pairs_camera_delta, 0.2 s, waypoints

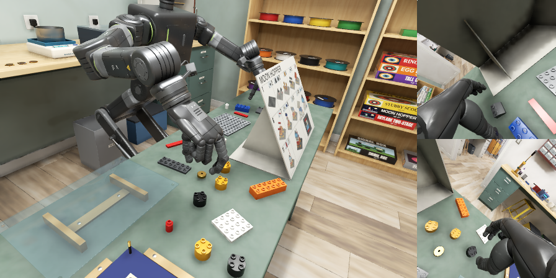R -15 50 529, -8 87 49, 89 29 -36, 46, tips 15 16 124, 24 77 125, 6 78 125, -10 40 66, -22 39 60. L 240 -171 1077, -8 87 49, -83 -33 45, 96, tips 15 12 123, 21 -106 124, 4 -106 125, -13 -107 122, -28 -104 102. Base. Camera 1173, 8 -87 -49

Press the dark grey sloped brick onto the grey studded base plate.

R: position x=-2 y=+41 z=+19 rotation rx=-0.4 ry=+0.0 rz=-0.1 grip=+1 thumb thumb_x=+0 thumb_y=+0 thumb_z=+0 index index_x=+0 index_y=+0 index_z=+0 middle middle_x=+0 middle_y=-1 middle_z=+0 ring ring_x=+0 ring_y=+0 ring_z=+0 little little_x=+0 little_y=+0 little_z=+0 | L: position x=+0 y=-1 z=+0 | base forward=+0 left=+0 turn_left=+0.0
